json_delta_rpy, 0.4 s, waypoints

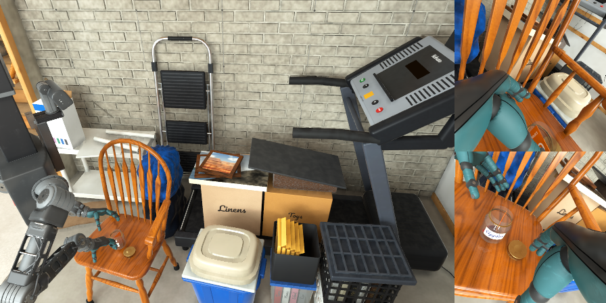R 137 -127 615, 0 0 -100, 96 29 0, 91, tips 15 -7 125, 21 100 126, 4 100 125, -13 101 122. L 233 67 601, 14 -89 -44, -98 -18 5, 96, tips 15 12 123, 21 -103 125, 4 -106 125, -13 -105 122. Base. Camera 40 -1327 1931, 49 66 -57, 79 -61 -2

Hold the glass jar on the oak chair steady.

{"right": {"position": {"x": 118.1, "y": 39.1, "z": -78.9}, "rotation": {"roll": 0.3, "pitch": 0.0, "yaw": 12.8}, "grip": 0.96, "thumb": {"thumb_x": 0.7, "thumb_y": -0.7, "thumb_z": 0.0}, "index": {"index_x": -0.1, "index_y": 0.6, "index_z": 0.2}, "middle": {"middle_x": 0.0, "middle_y": 0.2, "middle_z": 0.0}, "ring": {"ring_x": 0.0, "ring_y": 0.0, "ring_z": -0.3}}, "left": {"position": {"x": 7.6, "y": -18.8, "z": -76.3}, "rotation": {"roll": -5.3, "pitch": -11.5, "yaw": -22.6}, "thumb": {"thumb_x": 0.0, "thumb_y": 0.3, "thumb_z": 0.2}, "index": {"index_x": -0.3, "index_y": -3.5, "index_z": -1.3}, "middle": {"middle_x": -0.1, "middle_y": -0.8, "middle_z": -0.1}, "ring": {"ring_x": -0.1, "ring_y": -0.8, "ring_z": -0.2}}, "base": {"forward": 0.1, "left": 0.0, "turn_left": 0.0}}
